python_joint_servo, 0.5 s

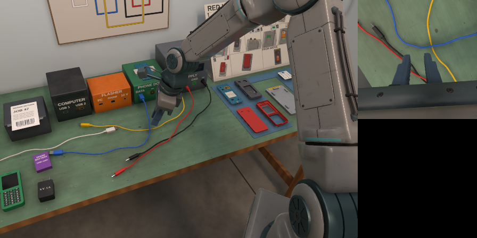R joints 64 45 34 106 -13 26 -52, 515 -280 86, 29 14 -95, 40 -92 -1, 22. Torso joints 545. Base. Camera 217 328 718, 25 -69 -68, -92 -39 5
arm.servo_j([1.113, 0.778, 0.586, 1.858, -0.231, 0.462, -0.912])
arm.gripper.move(0.022)
torso.move(0.545)
base.move(0.000, 0.000, 0.000)

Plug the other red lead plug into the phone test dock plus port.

arm.servo_j([1.073, 0.806, 0.706, 1.912, -0.331, 0.516, -1.058])
